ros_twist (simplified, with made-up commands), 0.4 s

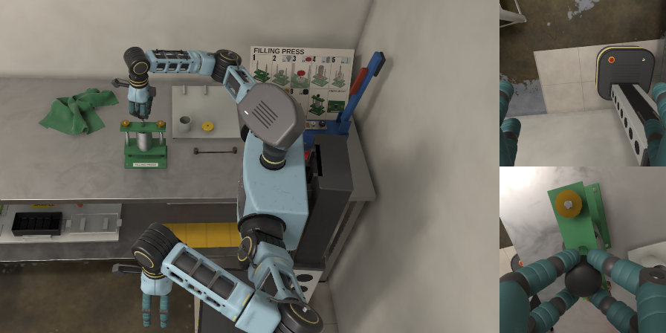R 459 -372 238, 0 0 -100, -15 -99 0, 5, tips 19 -10 130, 19 11 130, -19 11 131, -19 -10 130. L 303 342 391, 0 0 -100, -1 -100 0, 112, tips 19 66 131, 19 -66 131, -19 -66 131, -19 66 131. Base. Camera 203 808 1450, -7 -63 -78, -99 -1 10

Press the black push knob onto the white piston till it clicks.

right_twist: {linear: {x: 0.000, y: -0.002, z: -0.033}, angular: {x: 0.00, y: 0.00, z: 0.00}}
right_gripper: {position: 0.000}
right_thumb: {thumb_x: 0.000, thumb_y: 0.000, thumb_z: 0.000}
right_index: {index_x: 0.000, index_y: 0.000, index_z: 0.000}
right_middle: {middle_x: 0.000, middle_y: 0.000, middle_z: 0.000}
right_ring: {ring_x: 0.000, ring_y: 0.000, ring_z: 0.000}
left_twist: {linear: {x: 0.000, y: 0.000, z: 0.000}, angular: {x: 0.00, y: 0.00, z: 0.00}}
left_gripper: {position: 0.112}
left_thumb: {thumb_x: 0.000, thumb_y: 0.000, thumb_z: 0.000}
left_index: {index_x: 0.000, index_y: 0.000, index_z: 0.000}
left_middle: {middle_x: 0.000, middle_y: 0.000, middle_z: 0.000}
left_ring: {ring_x: 0.000, ring_y: 0.000, ring_z: 0.000}
cmd_vel: {linear: {x: 0.000, y: 0.000}, angular: {z: 0.000}}
